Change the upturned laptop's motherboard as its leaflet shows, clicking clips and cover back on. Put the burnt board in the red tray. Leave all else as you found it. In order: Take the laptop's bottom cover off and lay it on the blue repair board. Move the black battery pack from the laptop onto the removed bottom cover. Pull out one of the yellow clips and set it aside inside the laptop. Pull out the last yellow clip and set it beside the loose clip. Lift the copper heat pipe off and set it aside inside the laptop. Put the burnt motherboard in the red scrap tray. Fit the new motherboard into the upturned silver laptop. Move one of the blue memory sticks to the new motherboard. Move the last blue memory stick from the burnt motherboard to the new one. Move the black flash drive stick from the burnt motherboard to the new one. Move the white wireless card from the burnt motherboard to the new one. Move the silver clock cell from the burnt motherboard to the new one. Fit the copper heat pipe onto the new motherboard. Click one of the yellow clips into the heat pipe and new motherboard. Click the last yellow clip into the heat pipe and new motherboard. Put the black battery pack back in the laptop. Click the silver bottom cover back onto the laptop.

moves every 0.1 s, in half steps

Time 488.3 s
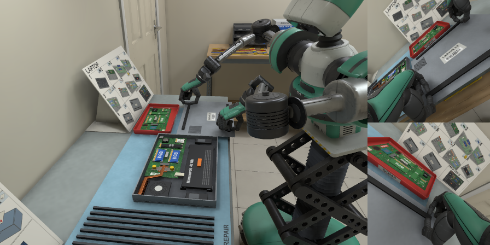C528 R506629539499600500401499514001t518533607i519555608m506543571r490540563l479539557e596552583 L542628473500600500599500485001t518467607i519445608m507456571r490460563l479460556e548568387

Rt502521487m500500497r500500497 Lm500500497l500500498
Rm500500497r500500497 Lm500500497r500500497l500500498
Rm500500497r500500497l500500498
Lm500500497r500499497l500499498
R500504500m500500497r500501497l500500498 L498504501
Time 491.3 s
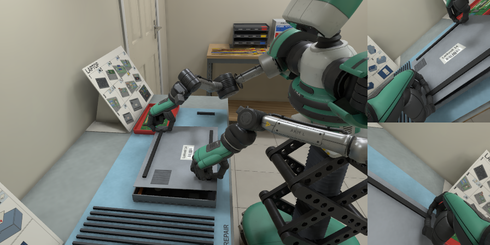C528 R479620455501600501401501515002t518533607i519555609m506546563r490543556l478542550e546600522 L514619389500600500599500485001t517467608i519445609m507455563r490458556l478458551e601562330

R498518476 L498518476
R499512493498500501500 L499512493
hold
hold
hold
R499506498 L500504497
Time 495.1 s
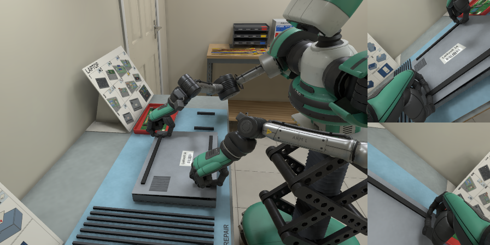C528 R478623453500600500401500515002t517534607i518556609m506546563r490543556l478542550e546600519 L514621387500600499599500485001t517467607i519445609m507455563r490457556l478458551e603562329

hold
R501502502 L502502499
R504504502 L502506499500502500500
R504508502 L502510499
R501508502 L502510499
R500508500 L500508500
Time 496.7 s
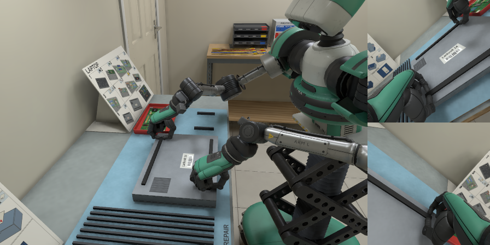C528 R479626453498600499401498515002t517534607i518556608m506546563r490543556l478542550e548602520 L514624387498600499599502484001t518466606i519444608m507455563r490457556l478458551e603563329

R499512498 L500514500
R499504498 L500506500
R500498500 L500500500
R500498500 L500498500
hold
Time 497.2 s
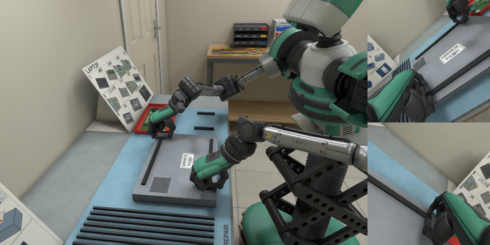C528 R479625453500600500401500515002t517534607i518556609m506546563r490543556l478542550e547601520 L514624387500600499599500484001t518466607i519444608m507455563r490457556l478458551e603563329

hold
hold
R500496500 L500498500
R500494500 L500496500
R500494500
hold
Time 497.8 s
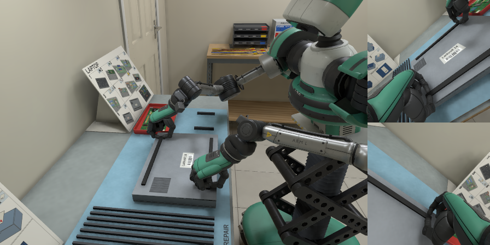C528 R479625453500600500401500515002t517534607i518556609m506546563r490543556l478542550e547601519 L514623387500600499599500484001t518466607i519444609m507455563r490457556l478458551e603563329

hold
hold
R500492500 L502492499
R500486500 L503486500
R501488502 L501488502
hold
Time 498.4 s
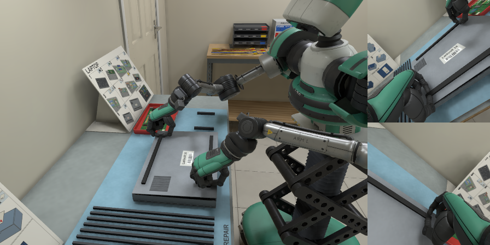C528 R479623453500600500401500515002t517534607i518556609m506546563r490543556l478542550e547600519 L514621387500600500599500484001t518466607i519444609m507455563r490457556l478458551e604563329

L500498500
hold
L502500499
R500502500 L502504499
R500506500500502500500 L500508500
R500510500 L499510498
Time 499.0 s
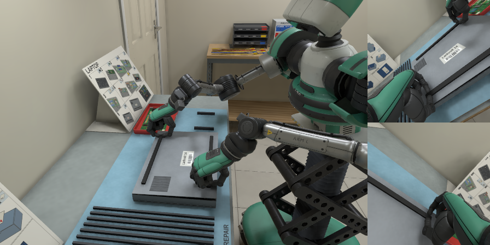C528 R479623453500600500401500515002t517534607i518556609m506546563r490543556l478542550e547601519 L514622387500600499599500484001t518466607i519444609m507455563r490457556l478458551e604563329

R501510502 L500510500
R501508502e499498506 L500508500
R501508502 L501508502
R500508500 L500510500
R500512500 L502512499
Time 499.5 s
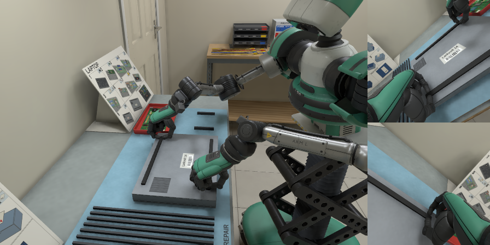C528 R479625453500600500401500516002t517534607i518555609m506546563r490543556l478542550e547601520 L514623387499600499599500484001t518467607i519444609m507455563r490457556l478458551e603563329

R500518500 L502518499
R500520500 L500522500
R500526500 L500528500
R500532500 L500534500
hold
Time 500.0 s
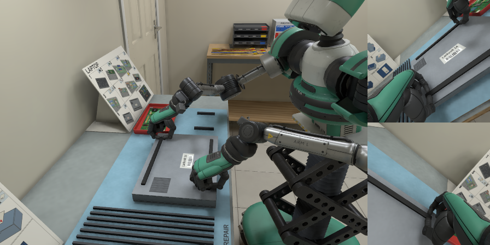C528 R479626453498600499401498516002t517534607i518556609m506546563r490543556l478542550e547601520 L514624387498600499599502484001t518466607i519444608m507455563r490457556l478458551e603563329

R499530498
R499522498 L500524500
R499512498 L500514500
R499504498 L500506500
R500498500 L500500500
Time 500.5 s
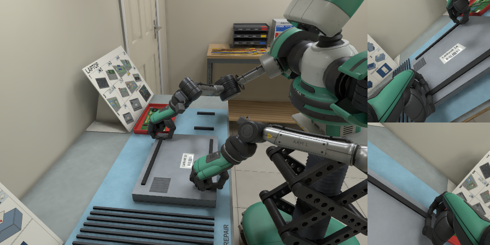C528 R479625453499600500401499516002t517534607i518556609m506546563r490543556l478542550e547601520 L514624387499600499599501484001t518466607i519444608m507455563r490457556l478458551e603564329

R500496500 L500498500
hold
hold
R500496500 L500498500
R500494500 L500494500
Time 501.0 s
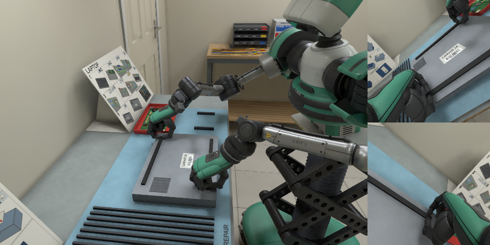C528 R479625453500600500401500516002t517534607i518556609m506546563r490543556l478542550e547601520 L514623387500600499599500484001t518467607i519444609m507455563r490457556l478458551e603563329

R500494500
hold
hold
hold
R500492500 L502492499
R500486500 L503488500
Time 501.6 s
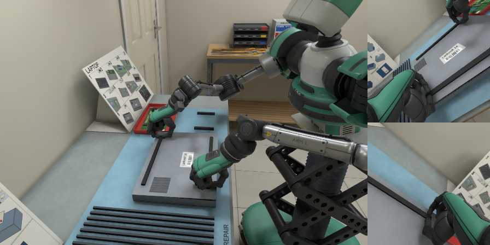C528 R479623453500600500401500516002t517534607i518555609m506546563r490543556l478542550e547600519 L514622386500600500599500484001t518466607i519444609m507455563r490457556l478458551e604563329

L500488500
R501496502
L500498500
hold
hold
R501500502500500503500 L501502502498500501500
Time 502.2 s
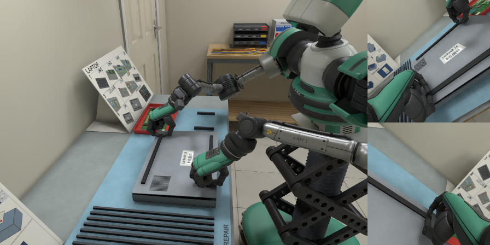C528 R479623453500600500401500516002t517534607i518556609m506546563r490543556l478542550e546600519 L514621387500600499599500484001t518466607i519444609m507455563r490457556l478458551e604563329

R503504503498500504500 L503504503498500504500
R504504505498500504500 L504504505498500504500
R504504505498500504500 L503502503498500504500
L501502502
R501502502498500501500
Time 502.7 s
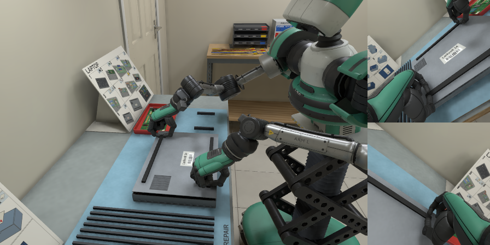C528 R479624454497600499401497516002t517534607i518556609m506546563r490543556l478542550e548601521 L514622387497600498599503484001t518466607i519444609m507455563r490457556l478458551e604563329

hold
hold
R498500501 L500502500
R498504501 L498504501
R498506501 L498506501
R501508502 L501508502
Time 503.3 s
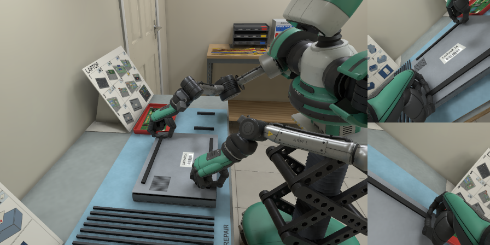C528 R479625454497600498401497516002t517534607i518556609m506546563r490543556l478542550e548602521 L514623387497600498599503484001t518466607i519444609m507455563r490457556l478458551e603564329

R501508502 L503508500
R500510500 L500510500
R500514500 L500512500
R500520500 L500516500e496496501
R498524501 L500522500
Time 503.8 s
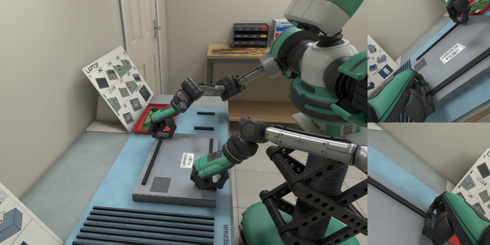C528 R479625454496600498401496516002t517534607i518556609m506546563r490543556l478542550e548602522 L514624387496600498599503484001t518466607i519444609m507455563r490457556l478458551e603563329

R498528501 L500524500
L500524500
hold
R498518501 L498516501
R498510501 L498508501
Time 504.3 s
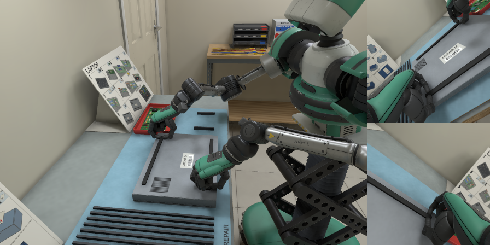C528 R479625454496600498401496516002t517534607i518556609m506546563r490543556l478542550e548602522 L514624387496600498599504484001t518466607i519444608m507455563r490457556l478458551e603563329

R498504501 L498502501
R498500501 L500498500
L500496500
R500500503
hold
R500500503
hold
R500498503
R500496503 L500496500
hold
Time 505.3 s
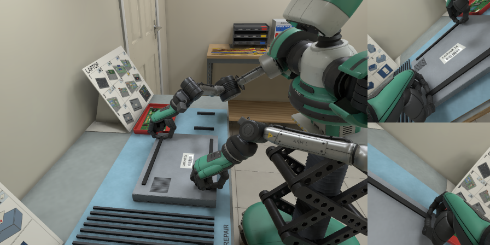C528 R479625454497600498401497516002t517534607i518555609m506546563r490543556l478542550e548602521 L514624387497600498599503484001t518467608i519445609m507455563r490457556l478458551e603563329

hold
Rt501511493i502488492 Lt501489494i502512493
Rt500500499i500499500 Lt500500499i500501500
Rt499499500i499501500 Lt499501500i499499500
Rt499498500i497502500 Lt499502500i498498500
Rt499497500i499503499 Lt500503500i499497499
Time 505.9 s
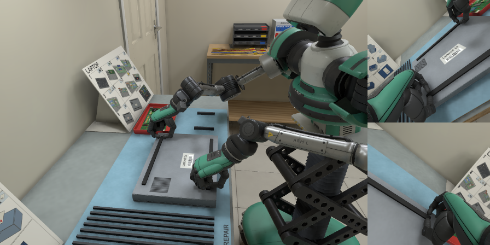C528 R479625454497600498401497516004t518532608i519556610m506546563r490543556l478542550e548602522 L514623387497600498599503484003t518468608i518444610m507455563r490457556l478458551e603563329

Rt500497500i499503500 Lt500503500i500497500
Rt500492501i499510499m500499504r500498504l500499503 Lt500507500i499490499m500501504r500501504l500501503
Rt500494499i499510499m500498507 L501500502t500506499i499490499m500500506r500501503
Rt500497499m500498507r500498507l501498506 Lt500503499m500500506r500502507l501502506
Rt500501499m500499507r500500504l501499503 Lm500500506r500501504
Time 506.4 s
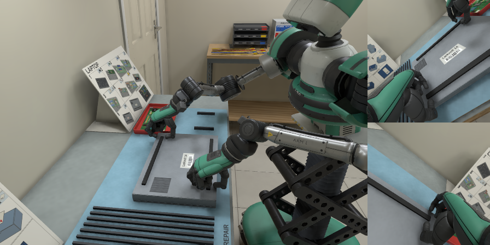C528 R479625454497600498401497516015t517525607i517568608m506543569r490541561l478540555e548602522 L514623387497600498599503484016t517475607i517432608m507456569r490459561l478460555e603563329

R500492500i500500499m500500505r500500504l501498504 L500494500t500499500m500501505l500500503
R500480500r500500502l501499503 L500480500r500500502l500500502
R502466499t500499499i500501499r500500502e487482500 L500468500t500501500i500499500m500500502r500500502l500500502
R503456500m500500501r500500502 L500460500r500500502
R507448505t499496500i499504500l500500501 L503456497t499503500i499497500r500500502
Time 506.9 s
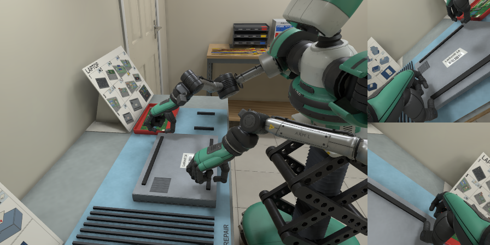C528 R479618454497600498401497516016t517525606i517569607m506543574r490541565l479539559e546599522 L514617387497600498599503484016t518475607i517431608m507456574r490459564l478460559e604562329

R510440510r500499501 L502448493
R519440518t499495500i499505500r500499501 L504446486t499505500i499495500l501501501
R529444526 L505446478r500500501
R539454535t499496500i499505500 L507452471t500504500i500496500
R546460545t500496500 L510456464t500504500i500496499
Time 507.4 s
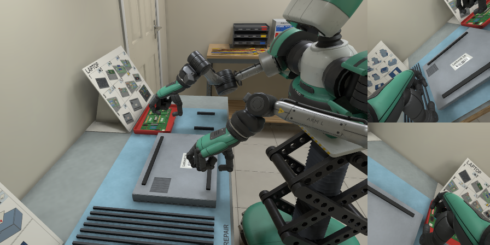C528 R486604460496600498401497516025t516519606i516575607m506543574r490540566l479539559e545596525 L515604382497600498599503484025t517481607i516425608m507456574r490460566l479461560e608560328

R553466550t499495502i499505501 L509460457t499504500i499496499
R556468550t499496502i499504502 L509462451t499505502i499496502
R556472550t499495504i499504504e515498544 L510466448t499504503i499496503
R552474548502500499500t499496504i499503505e511484552 L511468450t499504505i499496505
R543478540t500497504i500503505e509474552 L510474458t499504505i499497505
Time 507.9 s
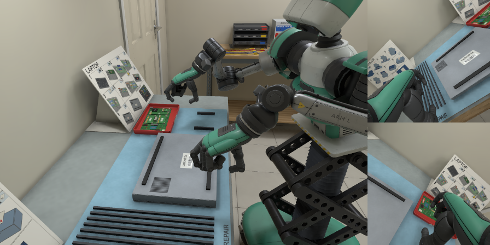C528 R499596473496600498401496516035t515512611i515582612m506543574r490540566l479539559e549596537 L518595370497600498599503484035t515487611i515418612m507456574r490460566l479461560e617560327

R531484529t500498503e506476539 L507482471
R518492516i500501501e505486522 L503490482i500499502
hold
R501498502
hold
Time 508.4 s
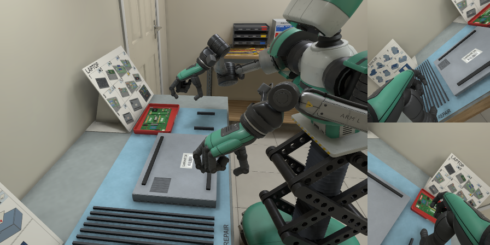C528 R502595476496600498401497516037t515511613i515583614m506543574r490540566l479539559e550593542 L519594366497600498599503484038t515490613i515417615m507456574r490460566l479461560e619560327

hold
hold
hold
hold
hold
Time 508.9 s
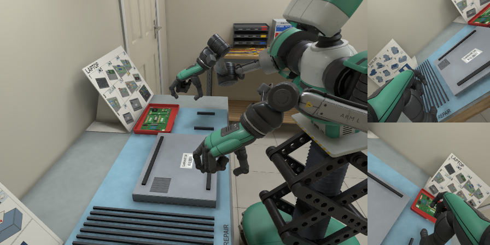C528 R502595476497600498401497516037t515511613i515583614m506543574r490540566l479539559e550593542 L519594367497600498599503484038t515490613i515417615m507456574r490460566l479461560e619560327

done
